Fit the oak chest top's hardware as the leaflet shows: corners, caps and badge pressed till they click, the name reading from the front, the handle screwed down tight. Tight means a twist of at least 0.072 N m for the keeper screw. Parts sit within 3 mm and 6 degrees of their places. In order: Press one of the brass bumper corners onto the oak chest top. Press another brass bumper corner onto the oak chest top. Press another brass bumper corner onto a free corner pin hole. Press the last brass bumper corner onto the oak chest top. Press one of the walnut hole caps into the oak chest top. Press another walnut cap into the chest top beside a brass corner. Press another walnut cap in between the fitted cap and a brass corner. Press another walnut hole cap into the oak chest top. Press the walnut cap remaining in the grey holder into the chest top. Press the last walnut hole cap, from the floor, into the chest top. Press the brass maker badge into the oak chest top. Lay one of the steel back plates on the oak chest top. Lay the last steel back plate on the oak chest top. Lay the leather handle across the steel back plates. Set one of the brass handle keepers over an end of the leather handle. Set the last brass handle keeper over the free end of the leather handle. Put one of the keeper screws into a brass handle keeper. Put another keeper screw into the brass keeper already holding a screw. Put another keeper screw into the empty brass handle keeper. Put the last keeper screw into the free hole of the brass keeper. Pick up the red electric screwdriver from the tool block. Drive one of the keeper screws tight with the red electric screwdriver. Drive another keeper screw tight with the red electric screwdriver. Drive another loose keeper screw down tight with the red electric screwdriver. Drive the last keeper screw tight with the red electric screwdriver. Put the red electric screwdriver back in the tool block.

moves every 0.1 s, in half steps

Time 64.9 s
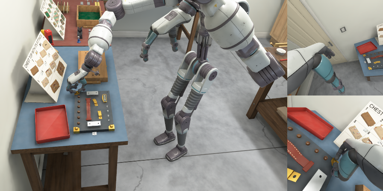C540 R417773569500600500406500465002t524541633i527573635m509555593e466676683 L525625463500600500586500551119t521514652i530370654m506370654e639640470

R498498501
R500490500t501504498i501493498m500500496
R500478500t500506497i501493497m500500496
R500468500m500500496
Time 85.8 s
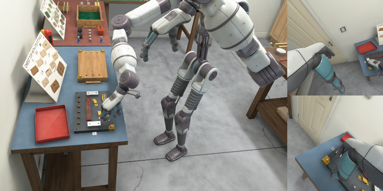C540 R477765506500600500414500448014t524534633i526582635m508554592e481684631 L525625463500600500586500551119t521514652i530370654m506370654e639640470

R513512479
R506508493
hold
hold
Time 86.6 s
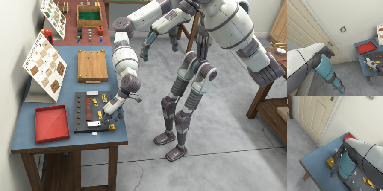C540 R478768502500600500414500449014t524534633i526582635m508554592e484685627 L525625463500600500586500551119t521514652i530370654m506370654e639640470

R494520485
R496520491
R498518496
R500514500
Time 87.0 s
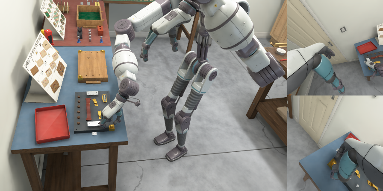C540 R477772500500600500414500448014t524534633i526582635m508554592e486687625 L525625463500600500586500551119t521514652i530370654m506370654e639640470

hold
hold
R500500500t500502500i500498500
Rt500505500i500495500
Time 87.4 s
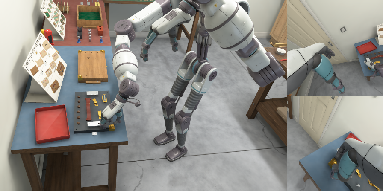C540 R477773500500600500414500448012t524535633i526581635m508554592e486688625 L525625463500600500586500551119t521514652i530370654m506370654e639640470

hold
Ri500495500
Ri500495500
Rt500501500i501495500
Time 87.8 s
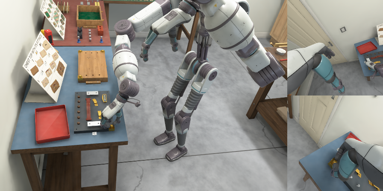C540 R477773500500600500414500448005t524539634i527575635m508554592e486688625 L525625463500600500586500551119t521514652i530370654m506370654e639640470

Rt500502500i501495500
Rt500504500i501495500
Rt500504500i500498500
Rt500503498i500497498
R500500500m500500497
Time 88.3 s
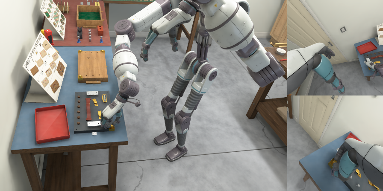C540 R477773500500600500414500448002t524540634i527572636m508554592e486688625 L525625463500600500586500551119t521514652i530370654m506370654e639640470

R500490500t501504498i501495498
R500476500t501505498m500500496e492484501
R500466500t501506498i501495498m500500497e487478501
R501462502e486480504
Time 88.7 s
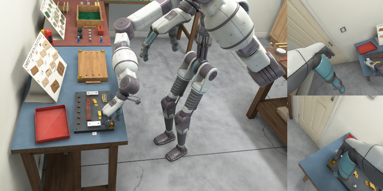C540 R477768500500600500414500449002t524540634i527571636m509554588e485685625 L525625463500600500586500551119t521514652i530370654m506370654e639640470

R499454513t501507497i501494497m500500497e478478516
R493442529i501493497m500500497e468472533
R486458564t501508497i501492496m500500496e462480564
R483488598m500500496e456492592
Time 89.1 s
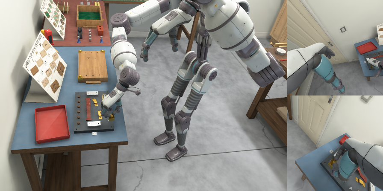C540 R475759510499600500414499449002t524540634i527571636m509554584e479681632 L525625463500600500586500551119t521514652i530370654m506370654e639640470

R479500615t501509496i502491495e455498605
R479502615m500501498e460496608
R478502613t501510495m500501498e468494609
R478502613t502511495i502490495e474490608
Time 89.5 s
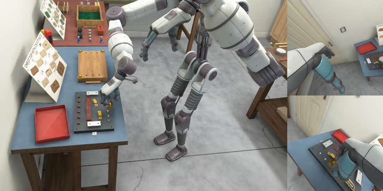C540 R471759531499600499414499448003t524540634i527571636m509555581e470680655 L525625463500600500586500551119t521514652i530370654m506370654e639640470

R481504614i502490494m500501498e478490609
R479502615e484488611
R479504615e488488611
R479502615e492484612
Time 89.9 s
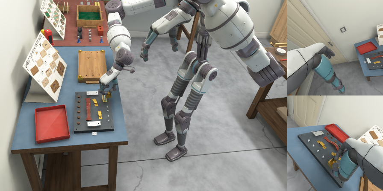C540 R467759558499600499414499448003t524540634i528571636m509556579e466678679 L525625463500600500586500551119t521514652i530370654m506370654e639640470

R481506614e499484611
R478502613e505480611
R478500613e510476613
R481502614e516476610
